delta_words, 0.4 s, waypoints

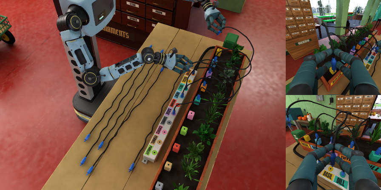R 233 1018 932, 95 32 -2, -3 3 -100, 2, tips 18 -7 132, 19 11 132, -19 11 131, -19 -13 130. L 419 962 1150, 34 29 -89, -93 0 -36, 2, tips 18 8 131, 19 -10 132, -19 -11 131, -19 13 130. Base. Camera 1202, 0 81 59, 100 0 0

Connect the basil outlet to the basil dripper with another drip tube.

R right 5 down 70 away 19 tipnear 6 tipright 17 close 2t500516492i500478489m500480490r500519491 L right 6 down 39 near 23 tipnear 13 ccw 7 tipright 8 close 2t500485492i500522488m500519490r500482492
